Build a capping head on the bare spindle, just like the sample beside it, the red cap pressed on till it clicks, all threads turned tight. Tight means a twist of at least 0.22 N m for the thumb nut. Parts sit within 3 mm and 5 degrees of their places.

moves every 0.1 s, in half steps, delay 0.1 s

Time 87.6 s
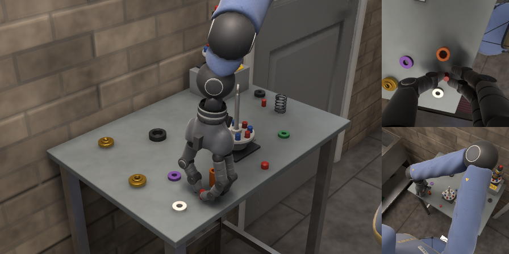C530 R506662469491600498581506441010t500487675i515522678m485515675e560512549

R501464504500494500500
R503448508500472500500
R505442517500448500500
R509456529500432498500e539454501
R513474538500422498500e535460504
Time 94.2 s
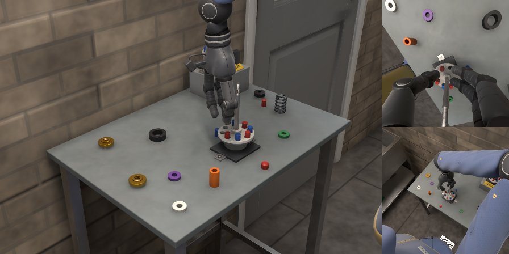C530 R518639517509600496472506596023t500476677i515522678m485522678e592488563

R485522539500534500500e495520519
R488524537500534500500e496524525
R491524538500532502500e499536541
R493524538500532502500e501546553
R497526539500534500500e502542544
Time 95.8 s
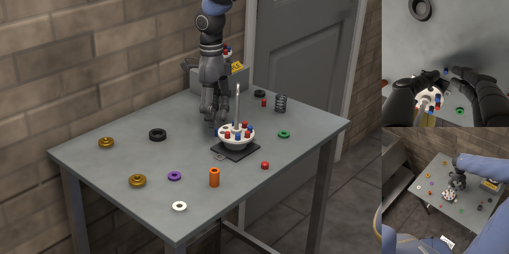C530 R514654538505600492536506593023t500476677i515522678m485522678e594508586

hold
R500520502498500500500e492522512
R500536502e488546526
R501542504e485544521
R500536502
R500522500
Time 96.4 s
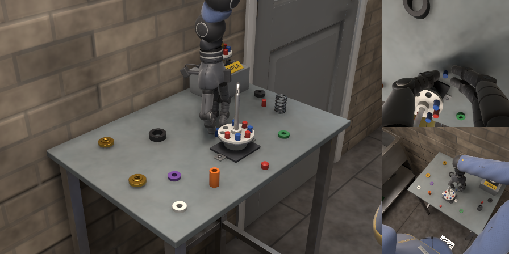C530 R514660538505599491536507593023t500476677i515522678m485522678e593516591

hold
hold
Rt500502501m500498501
Rt500505499m500495498
Rt500506499m500495498
Rt500506498m500495498
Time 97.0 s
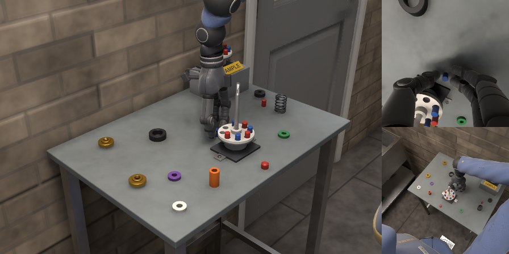C530 R514662538505600491536507593021t500478677i515522678m485521678e592517591

Rt500505499m500495498
Rt500505499m500495498
Rt500505499m500495498
Rt500505499m500495498
Rt500505499
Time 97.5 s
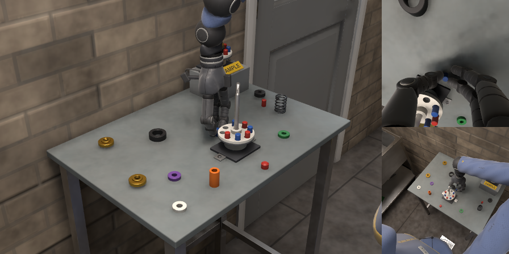C530 R514662538505600491536507593011t500485675i515522678m485515675e592517591

hold
hold
hold
R500486502
R500468500
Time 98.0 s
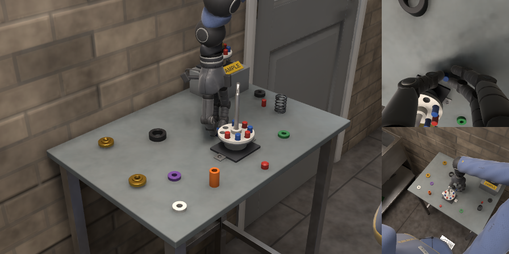C530 R514662538505600491536507593010t500486675i515522678m485515675e592517591

R499450492
R500440478500498500500
R501440459500490500500
R504450444500480500500
R508470442500478500500e481460453
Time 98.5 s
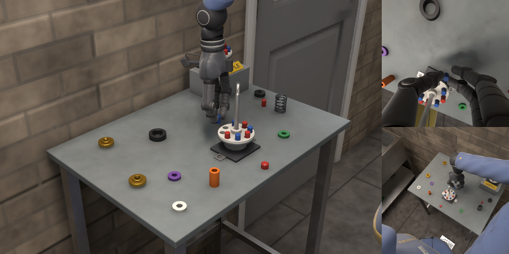C530 R514648532504600492533507594010t500486675i515522678m485515675e595509588

R509488448500482500500
R508502464500488498500
R505512483
R501512494498498500500
hold
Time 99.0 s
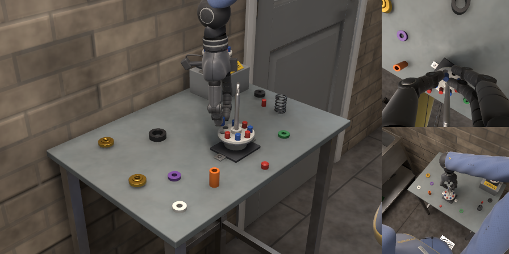C530 R516645520506600493520506598010t500486675i515522678m485515675e592504581

R500504502
hold
hold
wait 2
R500504502
R498508502
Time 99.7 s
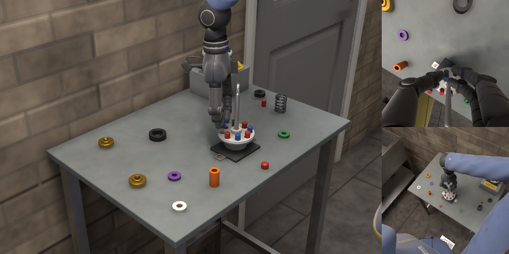C530 R516645520505600493519506598010t500486675i515522678m485515675e592504581

R498512502
R498512502
R498512502
R498512502
R500512502
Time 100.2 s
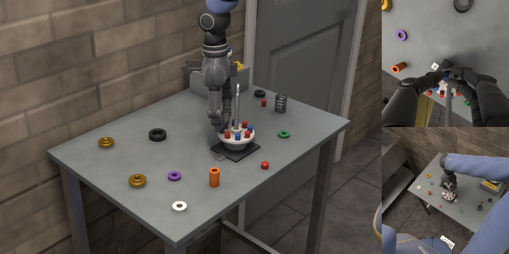C530 R516648519505600493519506598010t500486675i515522678m485515675e591506582

R501512504
R501512504
R498512502
R498510502
hold
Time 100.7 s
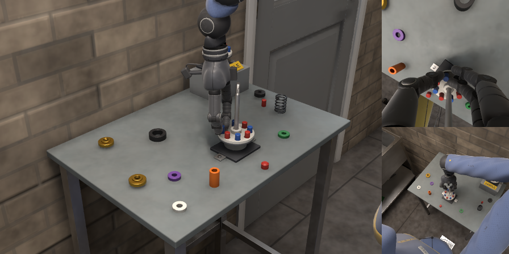C530 R516650519505600493519506598010t500486675i515522678m485515675e590507582

hold
hold
Rt500498499m500502499
hold
Rt500498499
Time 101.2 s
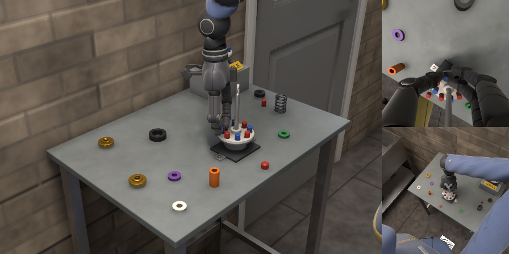C530 R516650519505600493519506598011t500486675i515522678m485516675e589508582

Rt500497499m500502499
Rt500496500m500503500
Rt500495501m500504501
Rt500494502m500501501
Rm500498501
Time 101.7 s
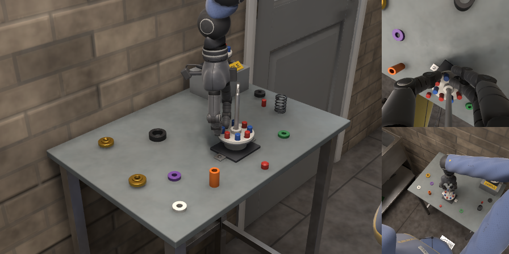C530 R516650519505600493519506598018t500480675i515522678m485520675e589508582

hold
Rm500498501
Rm500500501
Rm500501501
R500500502t500495500i500504500m500509502
R500486502t500494500i500506500m500510502
R501472504
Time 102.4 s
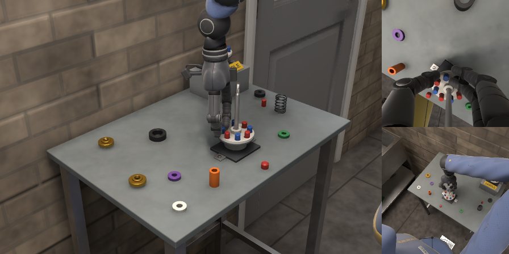C530 R516650519505600493519506598022t500476676i515523678m485519677e590508582

R504470511
R508476521500502498500
R516484542500506498500
R523494563500512500500e542488521
R535502581500526500500e555498537
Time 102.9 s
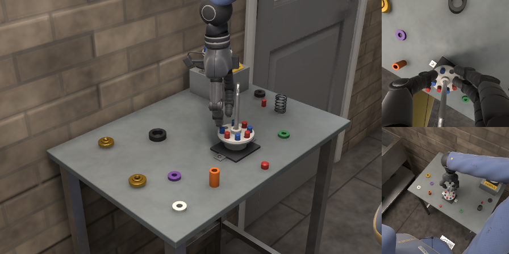C530 R518643524506600493521506598034t500471676i515528678m485528678e596504584

R540508590500540500500e564508550
R542512596500548500500e567516555
R539516595500552500500e566518551
R539516593500552498500e567518547
R543518592500552498500e569520545
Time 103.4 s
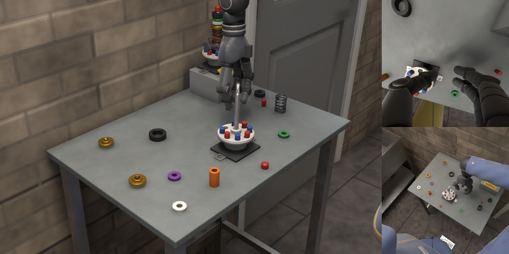C530 R528644547502600490555507583034t500471676i515528678m485528678e615507599

R544518590502552500500e573526546
R548518589502550500500e579550557
R556518586502548500500e587552556
R559516581500546500500e590552549
R557518567500534500500e583552542
